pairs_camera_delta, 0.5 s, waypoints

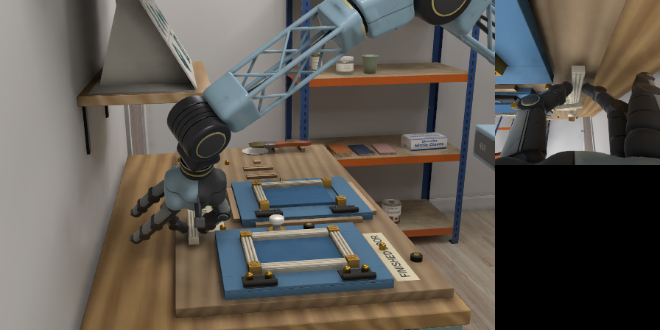R -109 119 1169, -11 64 76, -99 -1 -13, 16, tips 0 -21 176, 30 109 170, 0 18 178, -30 112 167. Base. Camera 507, -1 -95 -30

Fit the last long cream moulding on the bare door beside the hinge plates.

position x=+1 y=+22 z=-69 rotation rx=+0.0 ry=+0.0 rz=+0.1 grip=-15 thumb thumb_x=+0 thumb_y=+4 thumb_z=-1 index index_x=+0 index_y=+5 index_z=-4 middle middle_x=+0 middle_y=-7 middle_z=-2 ring ring_x=+0 ring_y=-6 ring_z=+4 | base forward=+0 left=+0 turn_left=+0.0
